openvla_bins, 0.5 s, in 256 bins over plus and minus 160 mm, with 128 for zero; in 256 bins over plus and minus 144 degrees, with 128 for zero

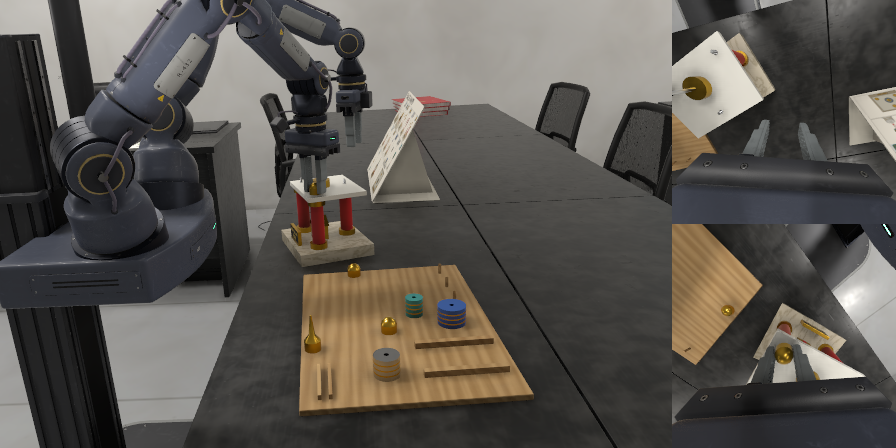R -44 -79 1281, 6 95 31, -78 -15 60, 25. L 44 -202 1457, 5 95 31, 31 -31 90, 42. Base. Camera 483, -6 -95 -31

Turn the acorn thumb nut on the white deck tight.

128 128 128 131 179 144 45 128 128 128 128 128 128 96 128 128 128
